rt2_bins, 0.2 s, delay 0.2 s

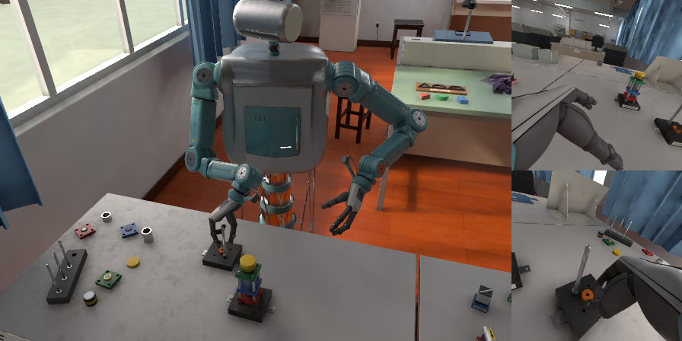R 469 -117 865, 35 13 -93, 34 -94 0, 12, tips 15 28 124, 15 66 126, 6 44 74. L 401 212 935, 20 -76 -62, -97 -26 0, 96, tips 15 12 123, 21 -106 124, 4 -106 125. Base. Camera 1407 166 1770, -82 -15 -55, -16 99 -4

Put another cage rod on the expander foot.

0 125 110 131 129 126 128 219 128 128 128 128 128 128 128 128 128 128 128 128 128 128 128 0 128 128 128 128 128 128 128 128 128 128 128 128
